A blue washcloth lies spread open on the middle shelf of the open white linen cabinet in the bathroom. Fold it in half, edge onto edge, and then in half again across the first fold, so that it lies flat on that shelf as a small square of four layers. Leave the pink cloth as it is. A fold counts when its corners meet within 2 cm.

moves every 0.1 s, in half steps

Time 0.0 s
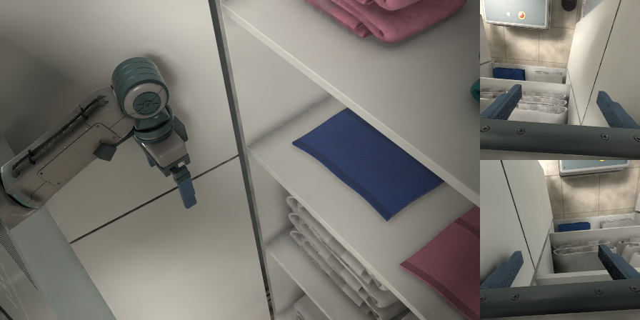C548 R547706308500600500442500582110e476678259 L446694410500600500442500582110e370672376

R500498498 L500498498
L516498499502500496500
L542498503507500487500
L579496506512498477500
L613496510516498471500
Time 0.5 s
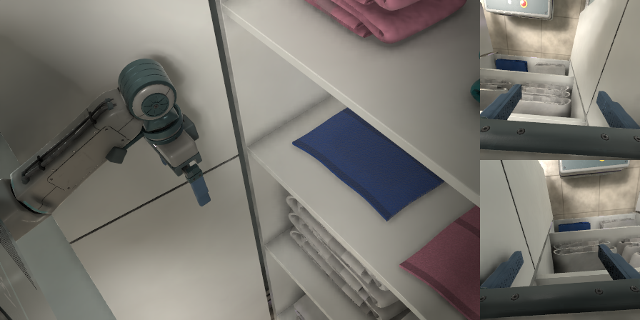C548 R547706308500600500442500582110e476678259 L455694411508600504442501581110e374674373

L635494512518498467500
L647494513520498466500
L649494513522498470500
R498498498 L647494513522500474500
L635494512520500478500
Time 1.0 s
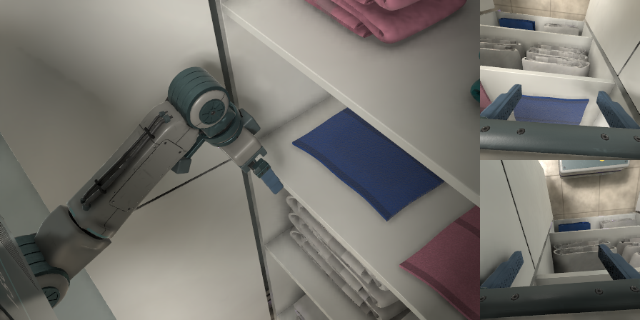C548 R547706308500600500442500582110e476678259 L486693414529594518442503581110e399679359

L617494509519502485500
L581496506513502489500
L542496503
hold
L500496500
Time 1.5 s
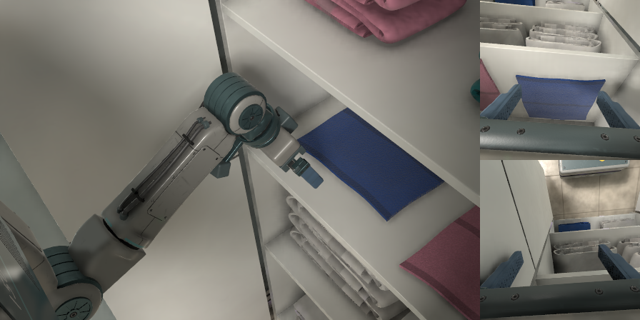C548 R547706308500600500442500582110e476678258 L500693415535591524442500582110e413678353

hold
hold
hold
hold
hold
hold
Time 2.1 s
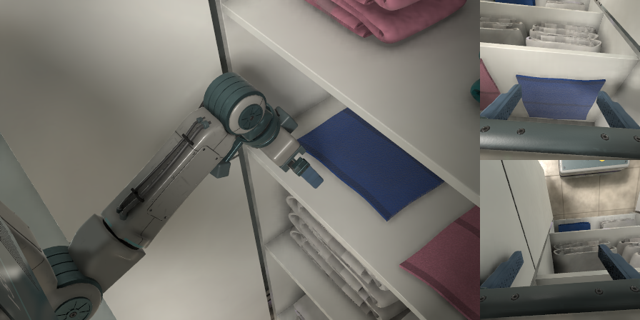C548 R547706308500600500442500582110e476678258 L500693415535591524442500582110e413678353

L517500517504498498500
L543504535508498493500
L575514559509496489500
L594528575511496487500
L603542583511496485500
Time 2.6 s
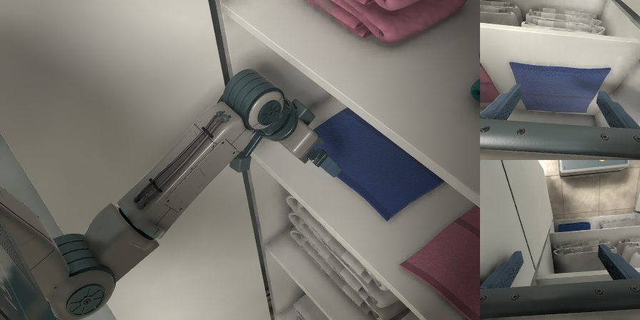C548 R547706308500600500442500582110e476678259 L510695424538588529441499581110e419676358

L601554583511496487500
L596566577509496487500
L590576571507496489500
L581586562505496492500
L570588553
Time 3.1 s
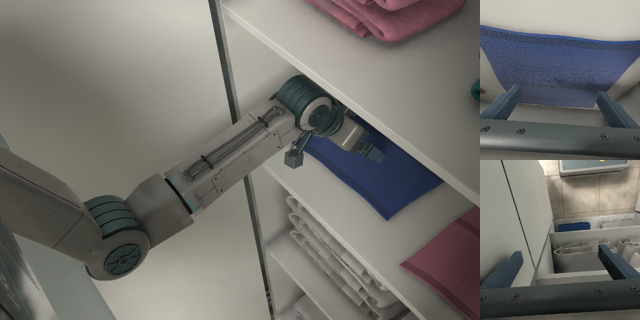C548 R547706308500600500442500582110e476678258 L529708439544583535439499579110e432670370

L549576534
L528560520500498498500
L509542507
L500528502
L498514500
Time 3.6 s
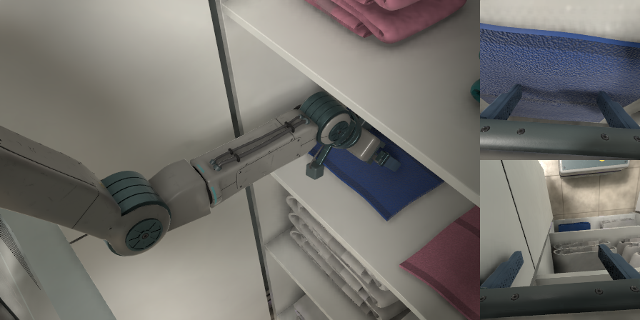C548 R547706308500600500442500582110e476678258 L538723445545582536438500578110e438666375

hold
hold
hold
L483506485
L468506472500502500500
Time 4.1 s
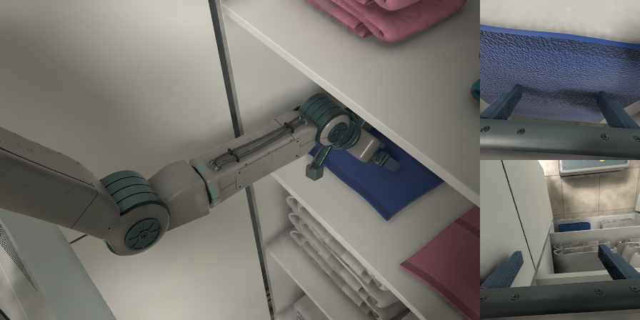C548 R547706308500600500442500582110e476678258 L538723445546581536438500578110e438666375

L453506457500504500500
L444506450500504500500
L440506446500504500500
L440506446500504502500
L442506448500506502500
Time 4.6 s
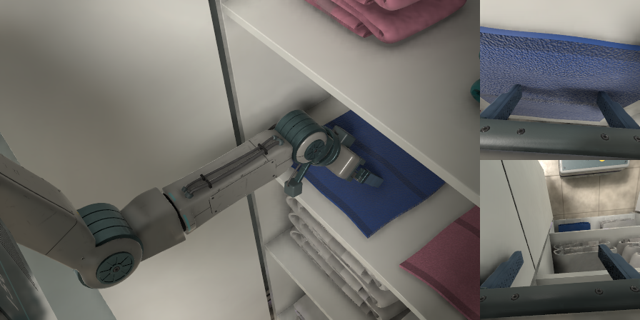C548 R547706308500600500442500582110e476678258 L527723436548580536440500580110e427673365

L442506450498506504500
L444506452
L449506456498504504500
L464498469504508500500
L479490482512512493500
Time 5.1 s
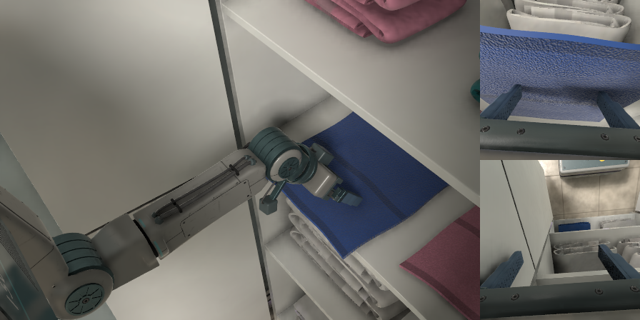C548 R547706308500600500442500582110e476678258 L517723427548581534443500582110e416677357

L489476493523516488500
L494466494531520484500
L494460494537522483500
L489462491539524483492
L485468489539522485500
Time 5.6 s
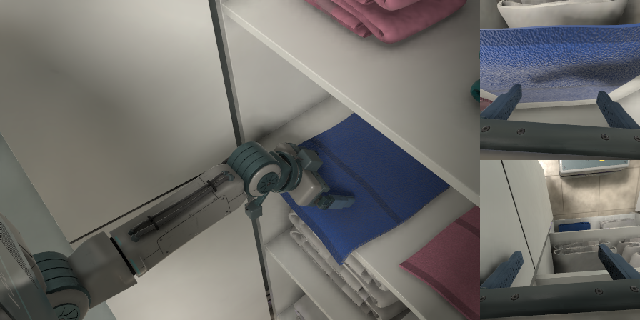C548 R547706308500600500442500582110e476678259 L516717425561567542454487588110e408679350

L481476485541522487484
L479480482541520489500
L474482474543520489485
L468482468543518491500
L463484463546516493490
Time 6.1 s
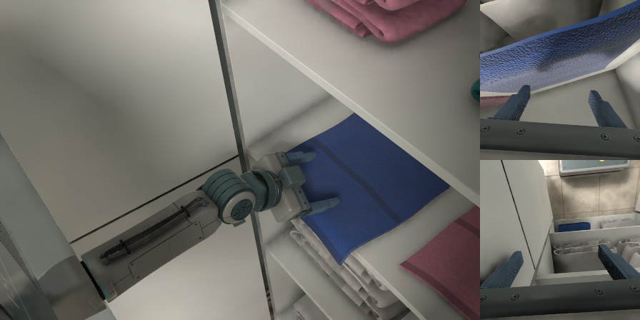C548 R547706308500600500442500582110e476678258 L511713421573547549466463586086e397679342

L461484461546514495500
L461486457546512497490
L463488457546510499500
L465490457548508498495
L469490458548508500500
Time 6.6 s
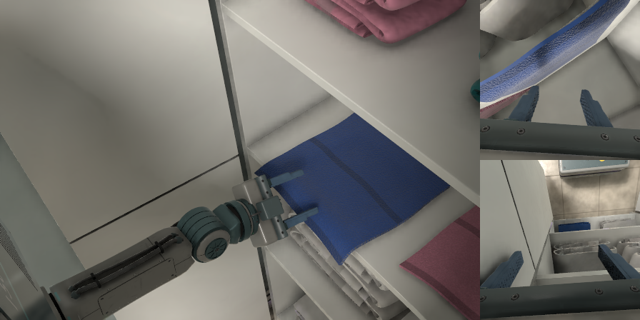C548 R547706308500600500442500582110e476678259 L503711412579527555472436571061e387678331

L473496460546506503500
L479506459545506507500
L483518459543506509500
L487528457541510511500
L491534457539512513500
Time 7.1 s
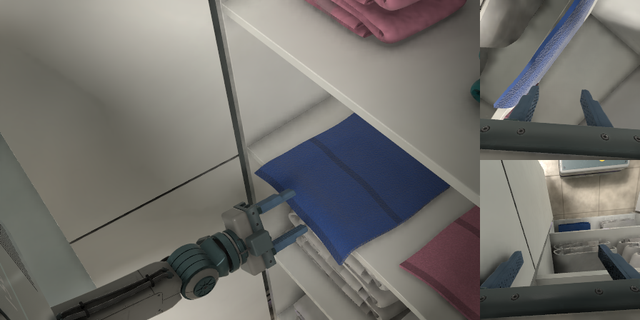C548 R547706308500600500442500582110e476678259 L499713404581512558479415548061e384676323

L497536456537518513500
L503534460535520511500
L509530463535524511500
L514526467533526510500
L520522468531530510500
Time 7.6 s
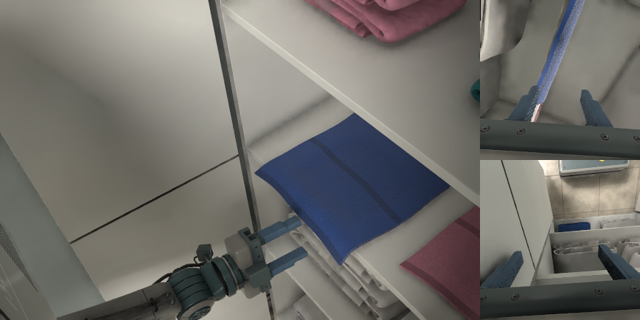C548 R547706308500600500442500582110e476678259 L500720395588506547493403525061e384676325

L524520470529532510500
L528516472529532510500
L528516476527530510500
L525514480521526508500
L519508487515520507500
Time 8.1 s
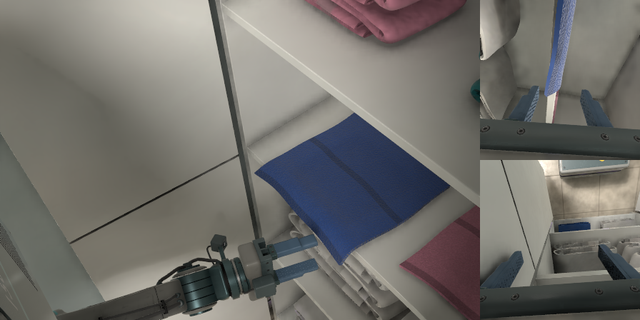C548 R547706308500600500442500582110e476678259 L506724389596505528503400505061e387678331

L511504491508512503500
hold
hold
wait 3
L498496500
hold
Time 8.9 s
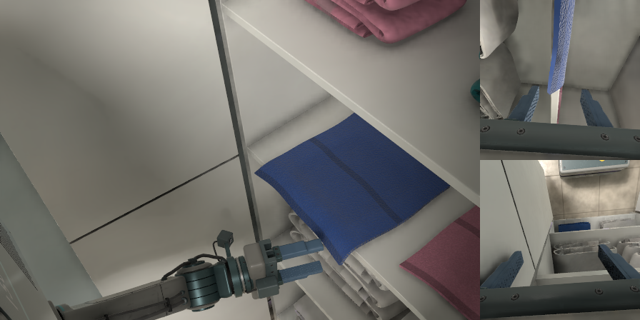C548 R547706308500600500442500582110e476678259 L508725389597505523505400501061e388678333

hold
hold
L518500503
L539504507
L557506512
L557508512500500500473
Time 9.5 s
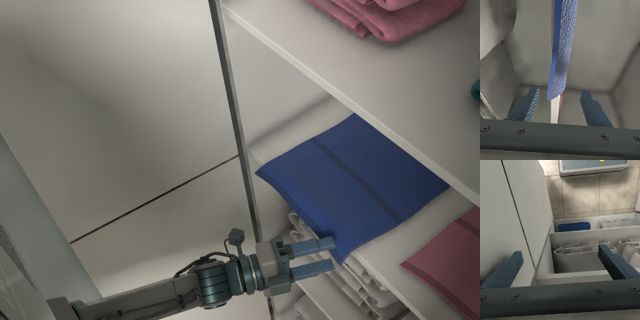C548 R547706308500600500442500582110e476678259 L514726390597505523505400501061e393679334

L539502509
L518494503500500500460
L502486500500500500460
L498482498500500500475
hold
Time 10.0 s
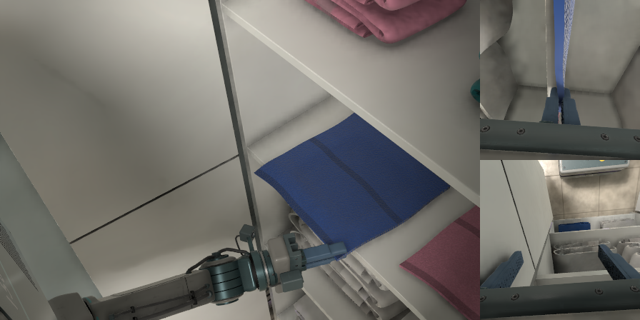C548 R547706308500600500442500582110e476678259 L518725391597505523505400501004e397679336

L498494500
hold
hold
hold
hold
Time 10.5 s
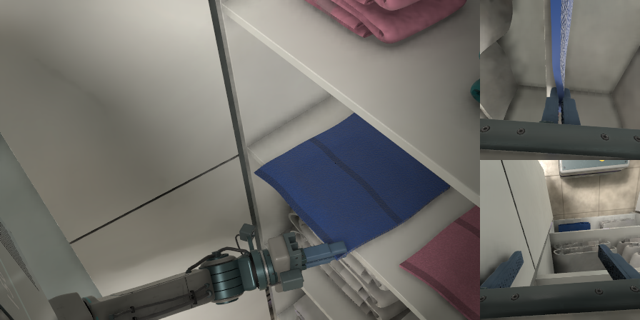C548 R547706308500600500442500582110e476678259 L518724391597505523505400501004e397679336

L498482500484500497500
L498468502467498494500
L498454506447498492500
L497448510437496491500
L495444516431496489500
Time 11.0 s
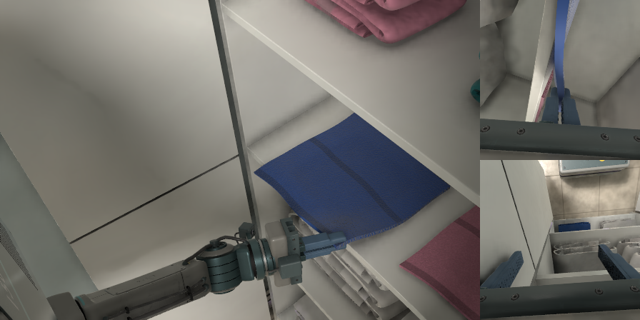C548 R547706308500600500442500582110e476678259 L518717392597508522500405531004e395678334

L494444523427496489500
L494444529427496489500
L493448537427496489500
L493452541427496489500
L491458545427496487500
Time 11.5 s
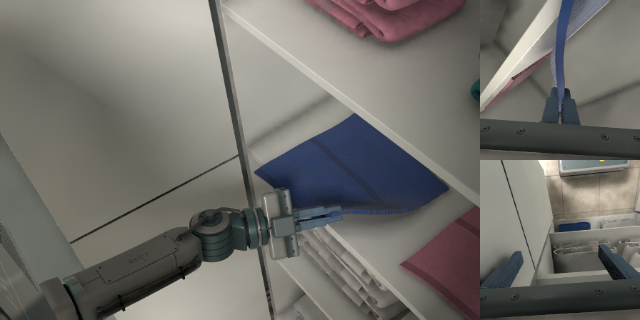C548 R547706308500600500442500582110e476678259 L517707399597512520492434575004e391679337

L492464549427496487500
L492468553425496490500
L492472557425496490500
L490476559427496489500
L488484559427496487500
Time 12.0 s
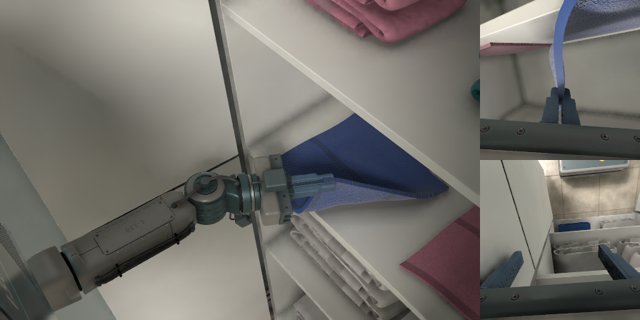C548 R547706308500600500442500582110e476678259 L515701411598513516486483598004e388679349

L487490561429494487500
L487498563429492485500
L487500565429492483500
L483506561429490483500
L478508558431488483500
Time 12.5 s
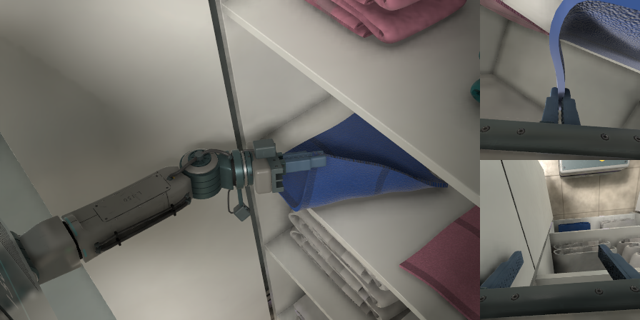C548 R547706308500600500442500582110e476678258 L512701425598510515482537591004e387678362

L472512554434480479500
L468516553438472477500
L466522549442466474500
L463524547444464474500
L455524540450462472500
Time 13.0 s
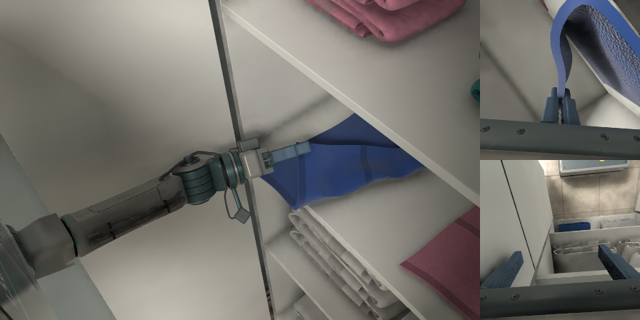C548 R547706308500600500442500582110e476678258 L505706436594503533477576561004e385678365

L444524534456458469500
L436520523464454469500
L433520515468452472500
L432518507472450474500
L434518499474446474500
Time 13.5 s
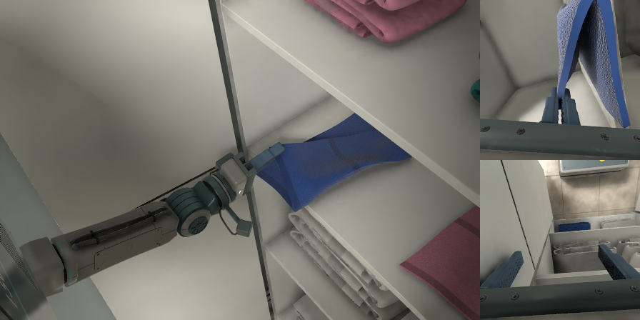C548 R547706308500600500442500582110e476678259 L492710440578496562480593531004e382678356

L436526497472444474500
L443536494464450473500
L458544495460462471500
L474544498462478473500
L488536501470490480514
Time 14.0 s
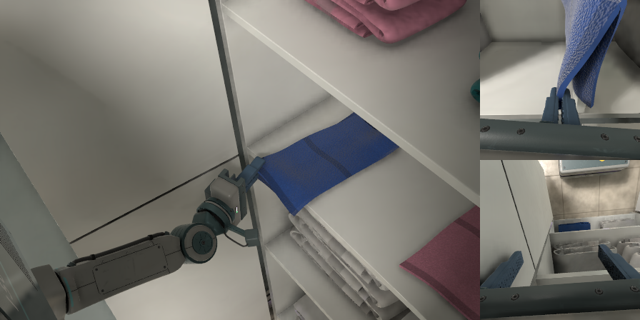C548 R547706308500600500442500582110e476678259 L483718439557502582492600504004e385679346

L494520502481496487500
hold
L498500498498500498500
L500498498
hold
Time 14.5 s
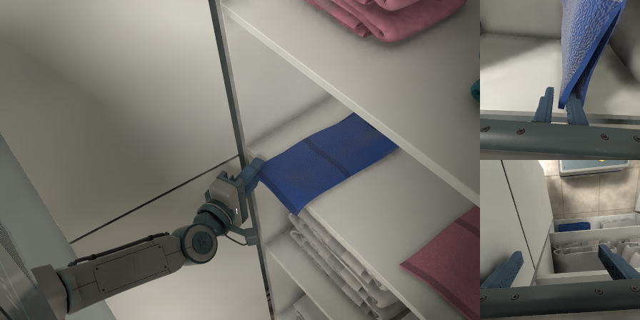C548 R547706308500600500442500582110e476678259 L483721439556505582497600496018e385679346

hold
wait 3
L491498493
L472498480
L451500466
L436500455
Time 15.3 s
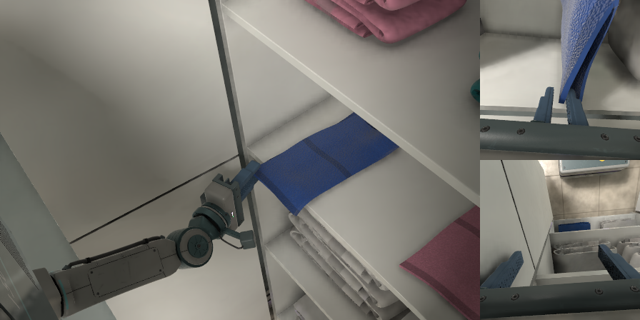C548 R547706308500600500442500582110e476678259 L479721437556505582497600496018e382679344

L439500457
L460500471
hold
L496500498
hold
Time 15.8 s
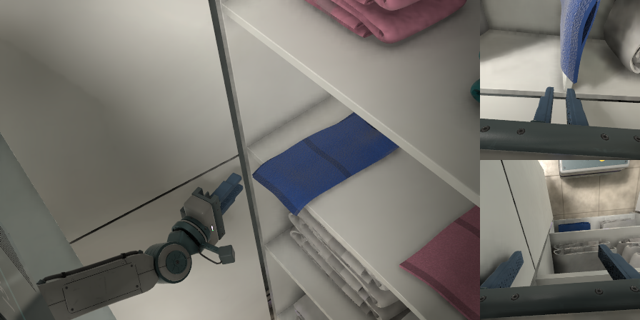C548 R547706308500600500442500582110e476678259 L471722431556505582497600496018e375677339

hold
L500486496506506502505
L502472494510512505513
L506458494519520511500
L510450493523524514522
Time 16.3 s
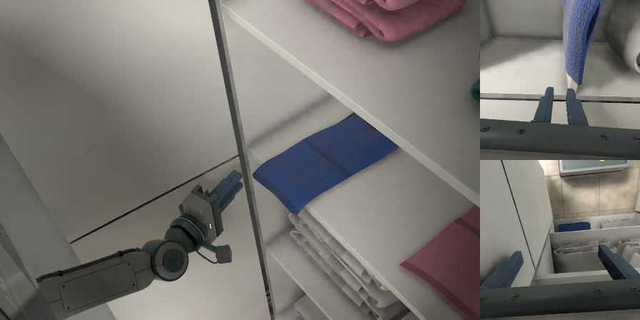C548 R547706308500600500442500582110e476678259 L472718431561503579494600501018e373677340

L512450493525528518500
L516454493526528520500
L518460495526528522500
L522468498524526524500
L530472504524524528500
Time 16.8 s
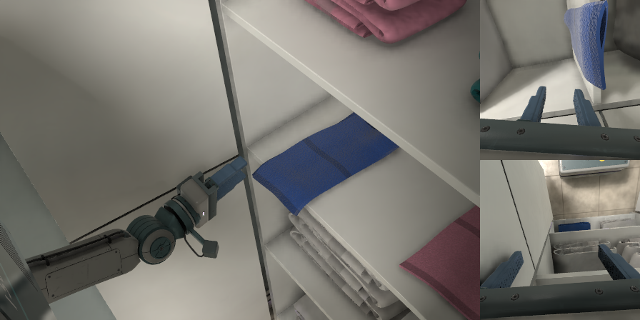C548 R547706308500600500442500582110e476678259 L476709430576500566481596522040e366675345

L541474511526520530500
L554474520526516530500
L564476527526512532500
L571480535525508534500
L575484540525504536500
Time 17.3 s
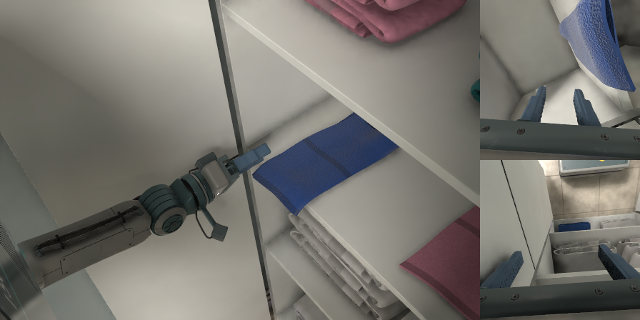C548 R547706308500600500442500582110e476678259 L487705435582507557464583542040e371677353

L574488545523502538500
L572492545521500541503
L565496543519500541500
L561500542519502543506
L557504540517504543500
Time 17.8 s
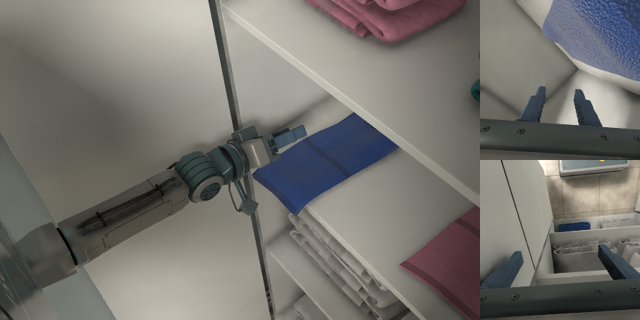C548 R547706308500600500442500582110e476678259 L503704445578522558443561554046e387678360

L555504540515506545503
L553504538511508545500
L553504536509508545503
L551504534507510546500
L549504534505512546500
